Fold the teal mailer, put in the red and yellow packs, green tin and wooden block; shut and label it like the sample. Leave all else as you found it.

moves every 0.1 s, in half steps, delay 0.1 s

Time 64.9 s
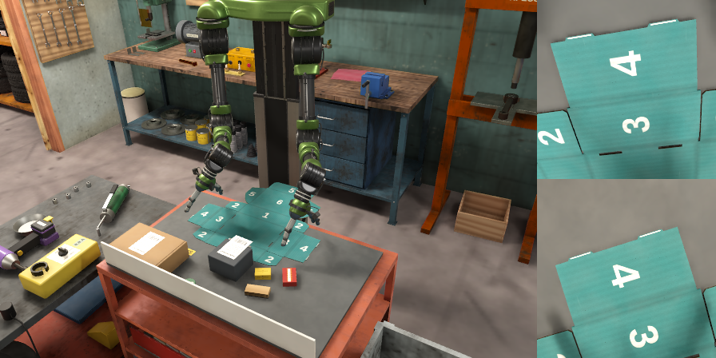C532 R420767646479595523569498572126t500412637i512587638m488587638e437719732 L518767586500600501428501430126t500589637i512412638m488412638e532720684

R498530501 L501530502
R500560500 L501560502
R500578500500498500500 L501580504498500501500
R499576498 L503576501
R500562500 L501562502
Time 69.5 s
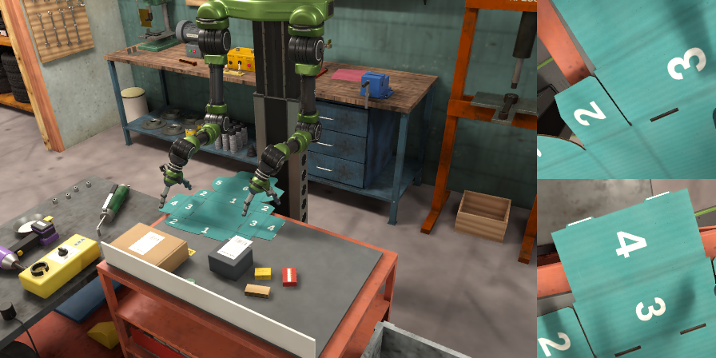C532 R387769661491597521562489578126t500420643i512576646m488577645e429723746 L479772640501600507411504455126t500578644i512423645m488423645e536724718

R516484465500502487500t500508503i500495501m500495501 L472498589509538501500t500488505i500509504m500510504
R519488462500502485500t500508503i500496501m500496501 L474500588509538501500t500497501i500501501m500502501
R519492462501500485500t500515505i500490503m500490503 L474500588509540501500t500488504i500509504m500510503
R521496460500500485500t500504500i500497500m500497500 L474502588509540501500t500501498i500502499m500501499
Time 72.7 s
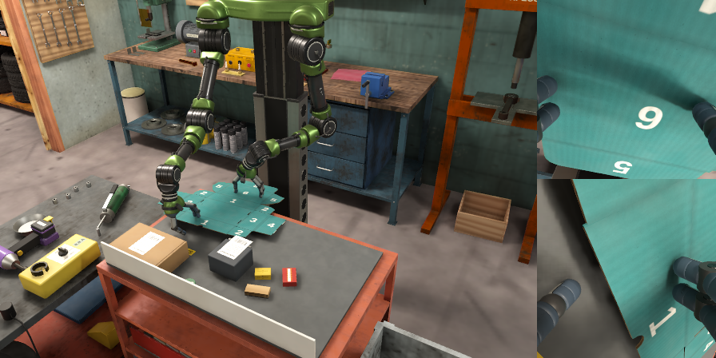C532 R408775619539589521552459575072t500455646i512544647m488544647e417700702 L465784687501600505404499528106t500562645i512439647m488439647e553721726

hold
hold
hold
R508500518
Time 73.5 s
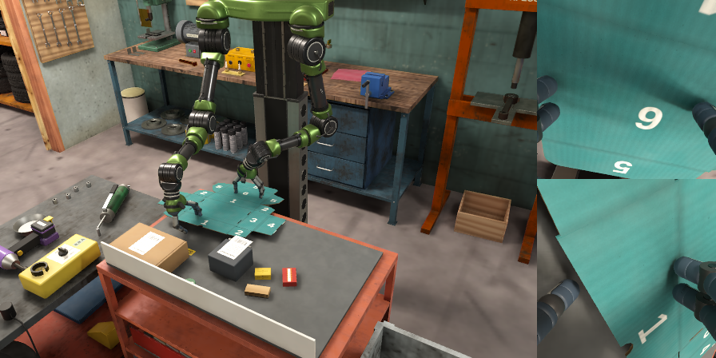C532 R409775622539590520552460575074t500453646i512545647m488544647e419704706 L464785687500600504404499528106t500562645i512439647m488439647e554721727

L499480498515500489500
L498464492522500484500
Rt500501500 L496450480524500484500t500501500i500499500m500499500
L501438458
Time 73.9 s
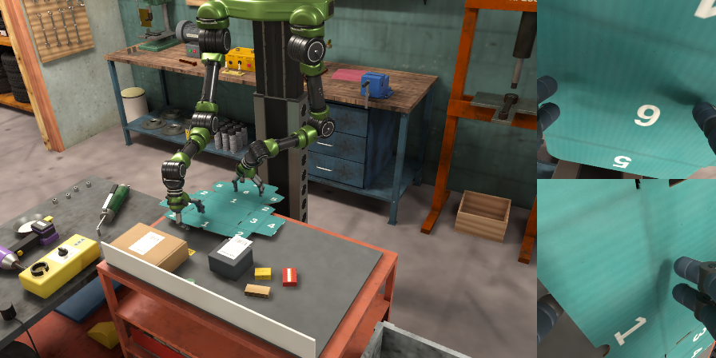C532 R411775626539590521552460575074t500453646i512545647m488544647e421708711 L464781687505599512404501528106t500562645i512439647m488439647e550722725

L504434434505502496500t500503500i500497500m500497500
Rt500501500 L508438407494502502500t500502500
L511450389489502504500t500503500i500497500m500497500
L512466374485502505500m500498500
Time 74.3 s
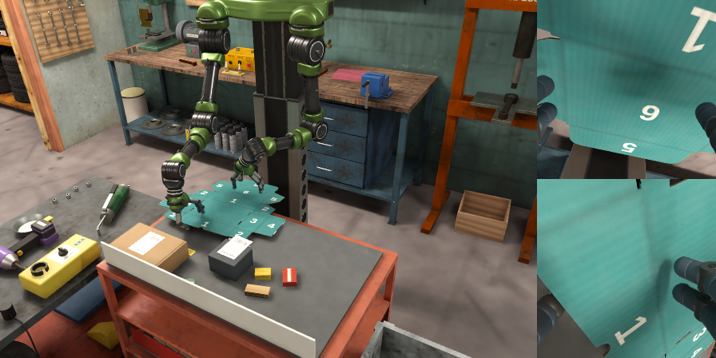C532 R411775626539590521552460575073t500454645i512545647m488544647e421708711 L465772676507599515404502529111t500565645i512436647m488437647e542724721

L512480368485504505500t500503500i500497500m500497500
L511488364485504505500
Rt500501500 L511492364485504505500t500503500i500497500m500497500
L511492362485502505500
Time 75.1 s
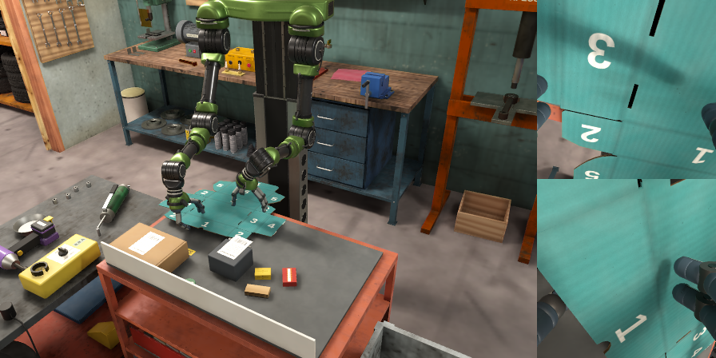C532 R411775626539590521552460575072t500455645i512545647m488544647e421708711 L468769635502600501405501531121t500570645i512432647m488432646e527724704

L501550497
L501546502
L501544504
L499538503497500499500
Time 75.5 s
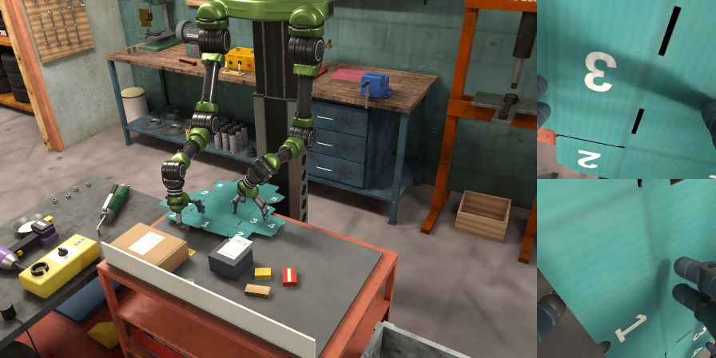C532 R411775626539590521552460575072t500455645i512545647m488544647e421708711 L468777634502600500405501532121t500570645i512432647m488432646e527724703

L501534502499500496500
L501532502498500494500t500499501
L501532502498500492500t500498501
R500500500t500501500 L501530504
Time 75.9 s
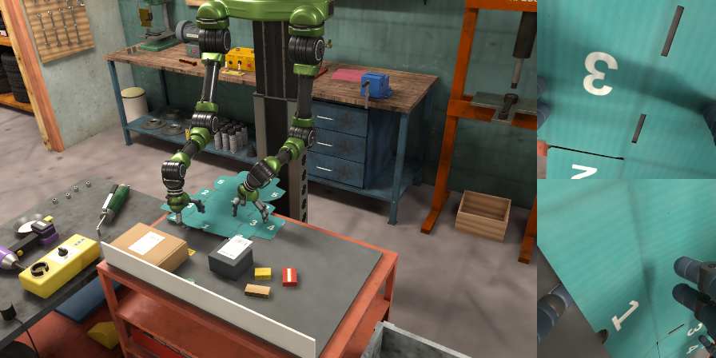C532 R411775627539590521552460575074t500454645i512545647m488544647e421708711 L468780634501600499405501532123t500571645i512431646m488431646e527724703

Lt500497501
hold
hold
R502488512493500504500t500502501 L503530503t500497502i500502501m500502501
R505476528488502508500
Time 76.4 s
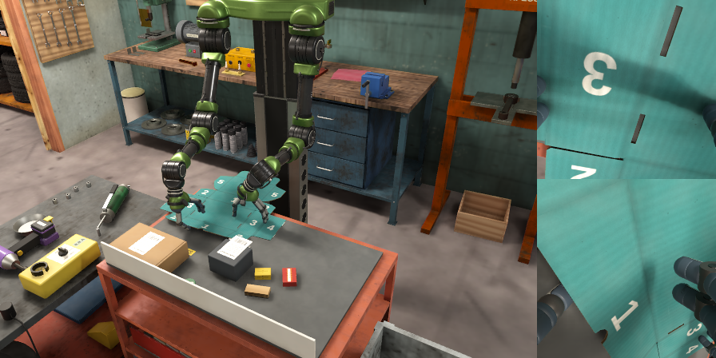C532 R411775627539590521552460575074t500454645i512545647m488544647e420707711 L468780634501600499405501532123t500570645i512431646m488431646e527724703

R511466541481502512500t500503500 Lt500496502
R515460548480502515500t500506500 Li500503501m500503501
R520462550480500515500t500507500
R523466552481500512500t500509500 Lt500495502
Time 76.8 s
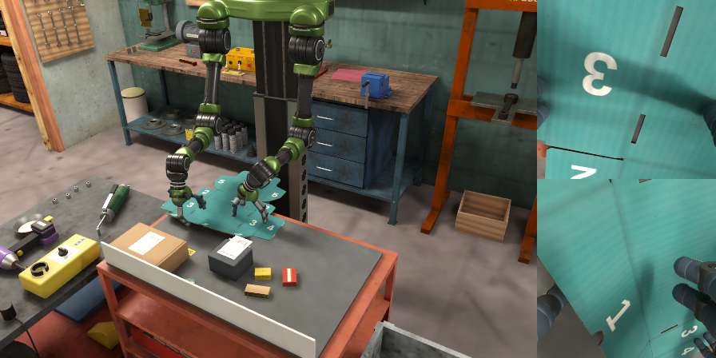C532 R412771631534593513555469578078t500450646i512545647m488544647e424714721 L468780634501600499406501533123t500571645i512431646m488431646e527724703

R526474555485500511500t500509500 Li500503501m500503502
R526484557487502511500t500510500 Lt500494502
R528492556488502508500t500509500
R528500556490500507500
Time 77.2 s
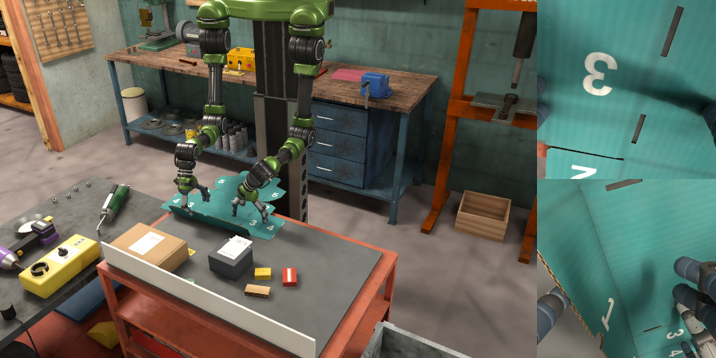C532 R416766639528596503556481581074t500453646i512545647m488544647e428720734 L468780634501600499406501533123t500571645i512431646m488431646e527724703

R528510554490500507500 Lt500494502i500503501m500504501
R528518554492500507500 Lt500493503
R527526550492500507500
R523530547493500504500
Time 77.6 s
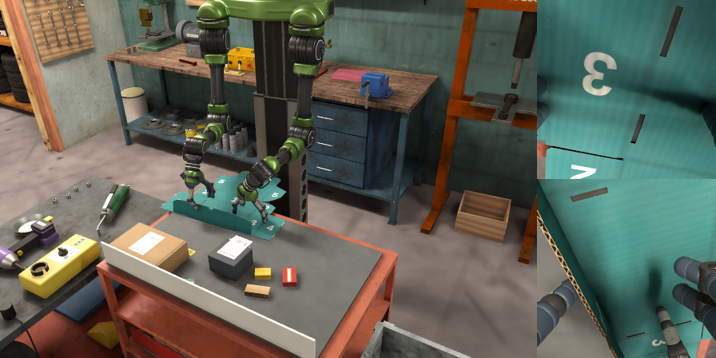C532 R420767647523597497557489581072t500455646i512545647m488544647e432723747 L468780634501600499406501533123t500571645i512431646m488431646e527724703

R517524534495500504500 Lt500492503
Lm500505502
hold
Lt500491503
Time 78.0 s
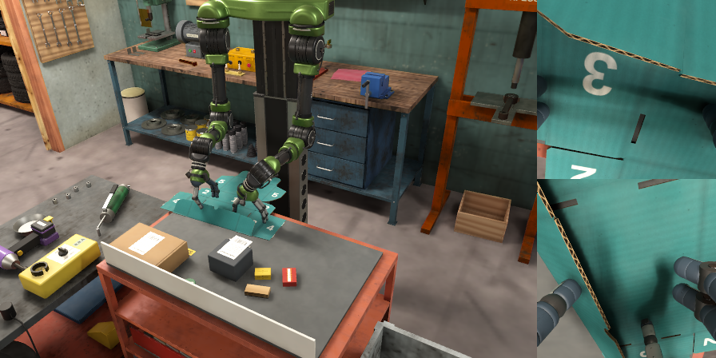C532 R423770653521598493557494582072t500455646i512545647m488544647e433724755 L468780634501600499406501533123t500571645i512431646m488431646e527724703

Li500504502
hold
R495496491506500498500 Lm500506502
R485482471509500495500 Lt500490503i500504501
R471462455512500492500t500506499
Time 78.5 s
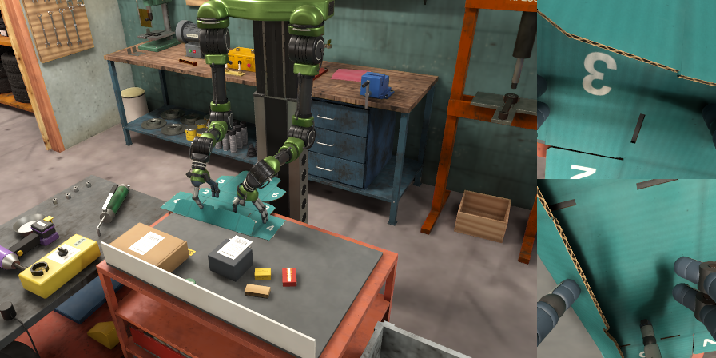C532 R423770653521598493557494582073t500455646i512545647m488544647e433724755 L468780634501600499406501533122t500571645i512431647m488431647e527724703

R460446448514502491500
R452432456512500492500t500503499
R445418471508500493500t500501500 Lm500507501
R436426504508504487500t500502500i500497500m500498500 L503524503500496494500t500489503
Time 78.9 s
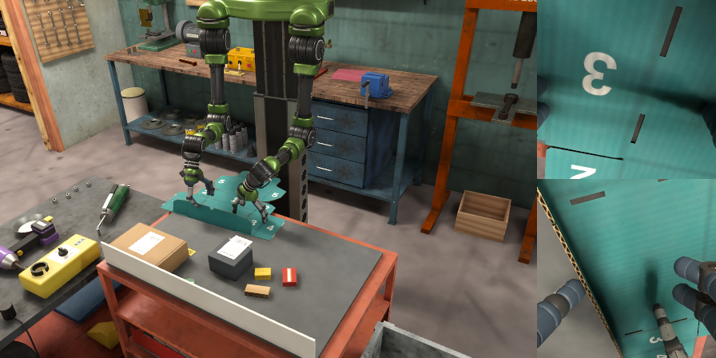C532 R418763646525597499557486581068t500459645i512545647m488544647e430722743 L468780634501600499406501533122t500570645i512431647m488431647e527724703

R430452543510514472500t500500501 L503508503499496498500
R427484580512524458500t500501501i500495500m500495500 L501492504i500505501
R425502602511530450500t500502500i500499500m500498500 L502474506
R429508613513530448500t500511499i500493500m500493500 L494468489512500492500t500493503i500502501m500504502
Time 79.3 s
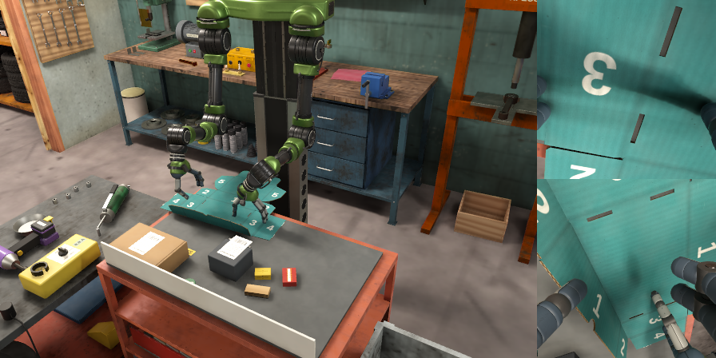C532 R408754650537593502559475577065t500460645i512542647m488542647e426721740 L468780634500600499406500533119t500568646i512432646m488432646e527724703

R436508615513530448500t500501500i500499500m500499500 L483470459534506483500t500499501i500497500m500496500
R447512609511528450500t500509499i500491499m500491499 L473482435551510475500t500509498i500494499m500492499
R460516597511526455500t500499501i500497500m500497500 L472492427558512471500t500511497i500495499
R470520585510524459500t500507499i500495500m500495500 L474498433556510472500
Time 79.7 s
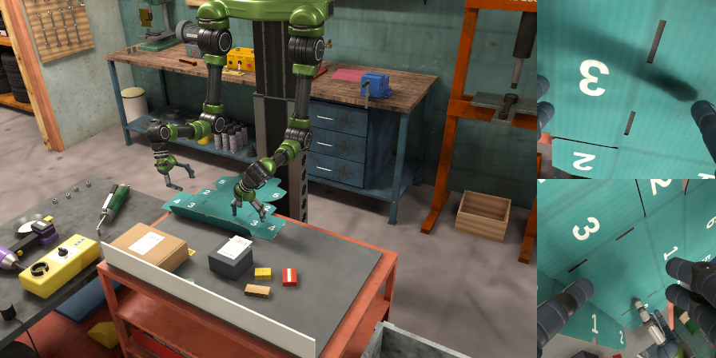C532 R398755667562579499561453564056t500465645i512538647m488538646e423723747 L466776630507599513406503535114t500563648i512432647m488433647e521721691

R484524587512524458500t500514497i500490499m500490499 L482506449543508478500i500498500
R495530596511526457500t500503500i500498500m500498500 L488518468m500499500
R508538604512528452500t500509498i500491499m500491499 L496526487t500501500
R520544609513530448500t500497502i500500501m500500501 L501528497501500496500
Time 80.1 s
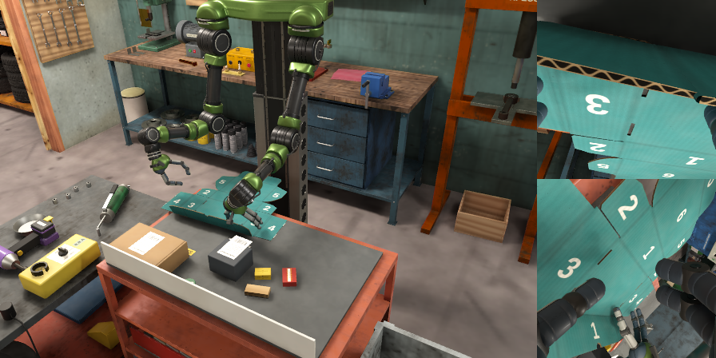C532 R394758681578562494555436553037t500476644i512530646m488530646e423723753 L462777620521590537409505540126t500572645i512428646m488429647e508708667

R534552607513530448500 L503528503499500496500
R544558604512530446500t500503500i500497500m500497500 L503528503496500495500
R551564593513530448500t500501501i500496500m500496500 L504532505
R551570582513530448500t500502500i500495500m500495500
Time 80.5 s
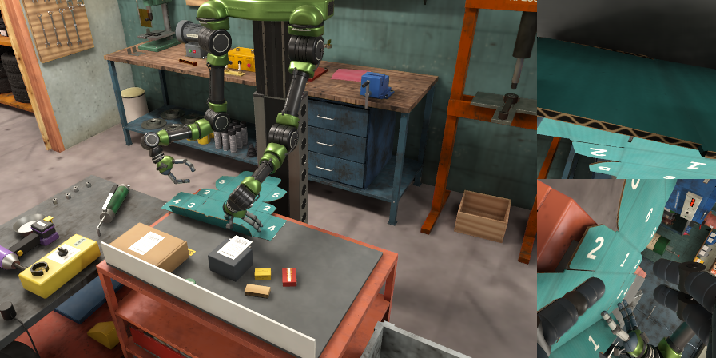C532 R398765698591538483542418540037t500474645i512529647m488529647e429724759 L462779620522590538409505541126t500574645i512428647m488428647e506706664

R551574568515530447500t500501501i500495500m500496500
R551580555515530447500t500503500i500495500m500495500 Lt500498501
R549582541515530447500t500505500i500495500m500495500
R546588527513530448500i500495500m500495500
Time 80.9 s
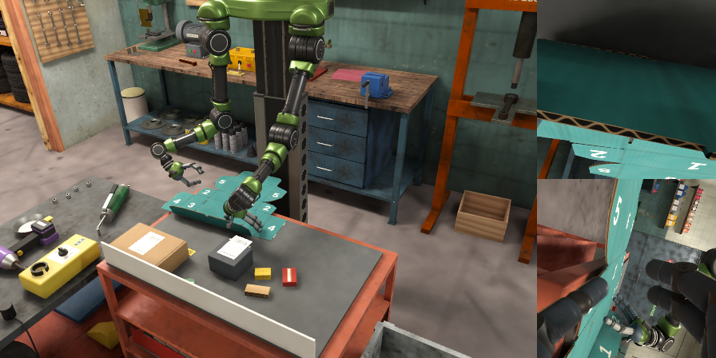C532 R407776710594512468521406528028t500477645i512523646m488523646e433724762 L462779620521590538409504541126t500574645i512428646m488428647e506705663

R543590516513530448500t500505500i500495500m500495500 Lt500498501
R541594504513530448500i500495500m500495500
R551578490512524458500t500506498i500495499m500496499 Li500502501
R571548471509516474500t500501500i500498500m500498500 Lt500497501
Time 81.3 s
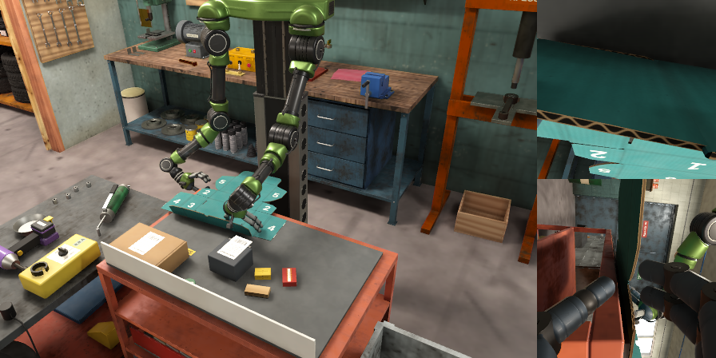C532 R414790714587487453497402520017t500483645i512517647m488517646e427724761 L462780620521590538409504541126t500574645i512427646m488428647e506706664

R590522459t500506498i500496499m500496499
R600506451t500498501i500500501m500500501
R603500448 Lt500498502i500503501
R603498446 Lt500497502
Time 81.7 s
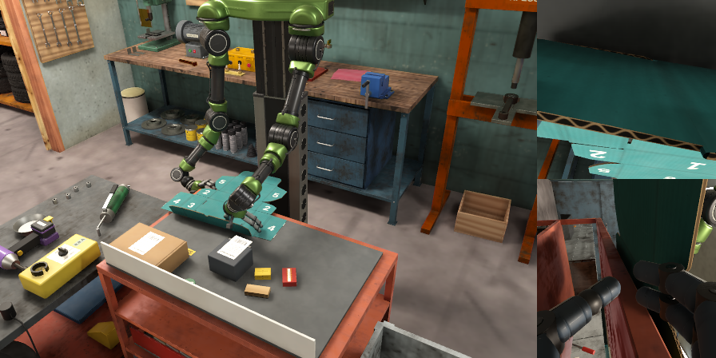C532 R426796708582479447487402517010t500487644i512514646m488514646e429724761 L462780620521590538409504541126t500573645i512427646m488428647e506706664

R587498456i500501500 Li500503501
R556498472
Li500503502
hold
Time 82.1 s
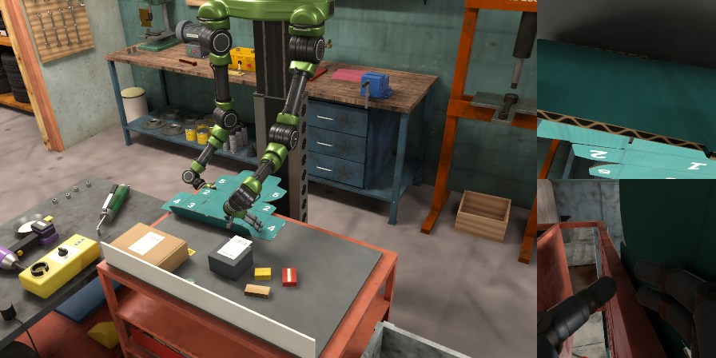C532 R440795701582480447487402517014t500484645i512515647m488515647e438724765 L462780620521590538409504541126t500574645i512427646m488428647e506706664

Li500504502
Rm500500499
Lt500496501
hold
R500502494m500501500
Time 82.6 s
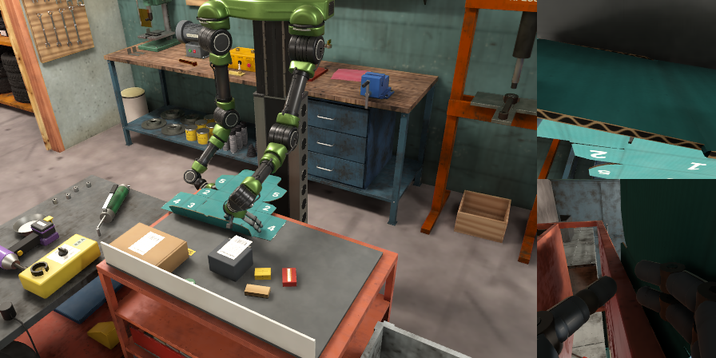C532 R441795701582480446487402517014t500484645i512515647m488514646e439724766 L462779620521590538409504541126t500574645i512427647m488428647e506706664

R499502492 Lt500495502i500505501
hold
Rm500501501
hold
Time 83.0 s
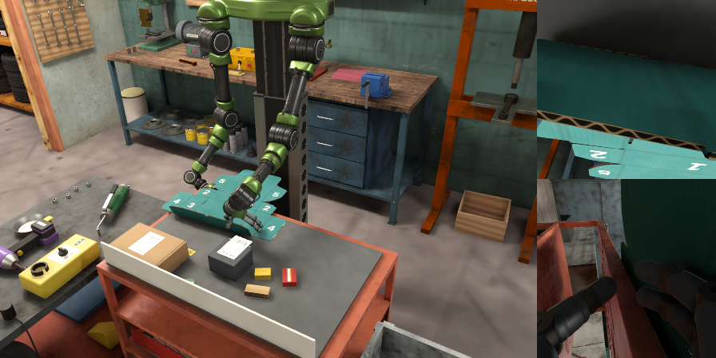C532 R441795700582480447487402517014t500484645i512515647m488515646e438724766 L462780620521590538409504541126t500574645i512427646m488428647e506706664

Li500506502
Lt500494503
hold
R498484494503500501500
R499454490504502505500m500499500
R498424488507502508500
R500404487507502510500 Li500507503
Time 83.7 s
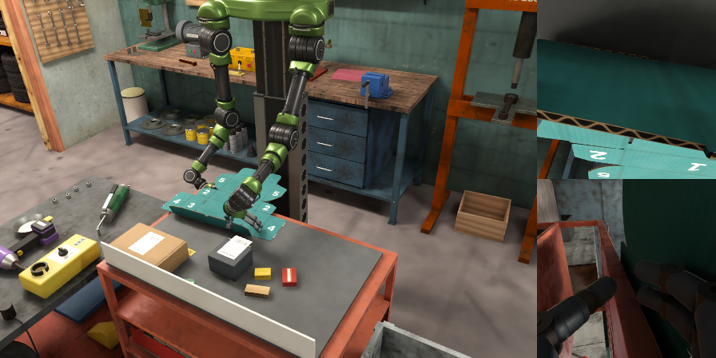C532 R441793700582481446488402516015t500484645i512515647m488515647e440724767 L462780619521590538409503541126t500574645i512427646m488428647e506706664

R495402478507504510500 Lt500493502
R485410465506504511500m500502500
R476420451504506511500
R469426443504506513500m500503500
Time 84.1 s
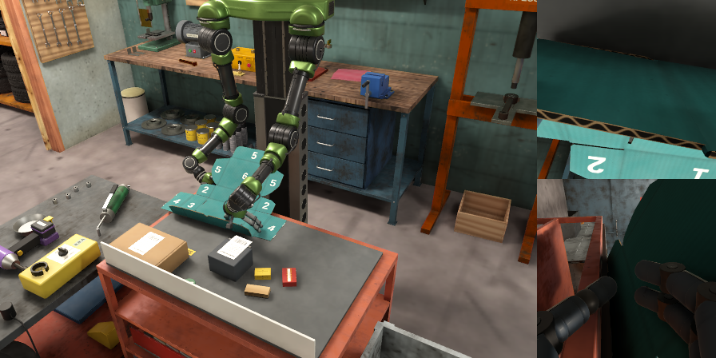C532 R440779697582488444494401513014t500484645i512515647m488513647e450722775 L462780620521590538409504541126t500574645i512427646m488428647e506705663

R467436437504506513500 Lt500493503i500508503
R464452432502508514500m500503500
R462468428500508513500m500504500
R462478426500508513500
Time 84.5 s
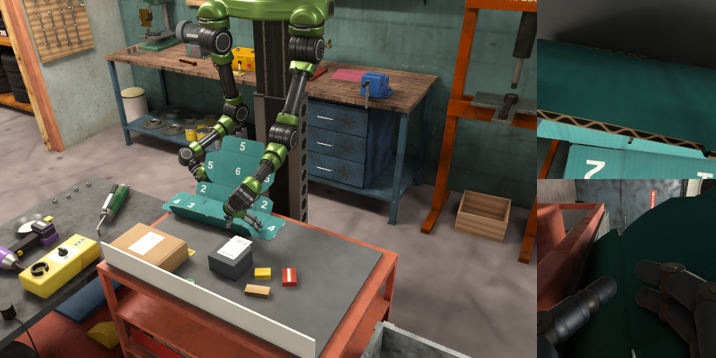C532 R435768688581495441501401511014t500484645i512515647m488514646e449722777 L462779619521590538409504541126t500574645i512427646m488428647e506705664

R459484423509510527500m500503501 Lt500492503i500509503
R454488420524512555500
R452494423535512577500
R456502428539508584500m500500501
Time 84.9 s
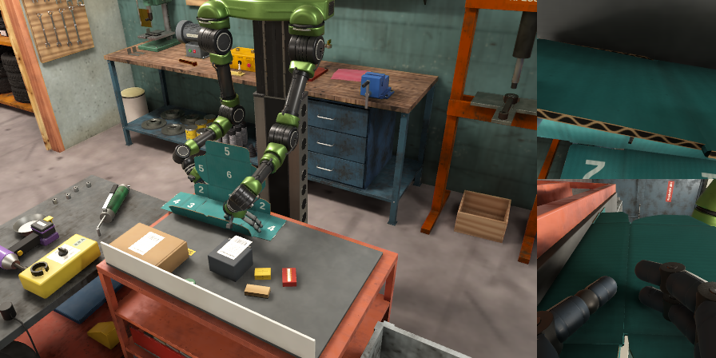C532 R429766676578508437515401507016t500484645i512515647m488517646e444723774 L462779619521590538409504541126t500574645i512427647m488428647e506705664

R463512438536500574500m500499500
R470520451528492556500m500498500 Lt500491503i500509502
R479522467520488538500 Lt500490504
R488516481 Lt500489504
